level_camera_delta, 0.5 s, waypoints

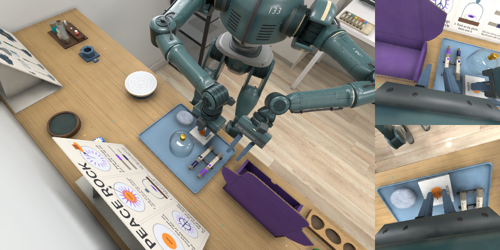R 131 703 396, 0 100 1, 72 1 -70, 22. L 224 660 291, -49 71 -51, -72 0 69, 30. Base. Camera 743, 9 86 51, 100 -10 0

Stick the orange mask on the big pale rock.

R500500500500500500478 L500500500 B500500500
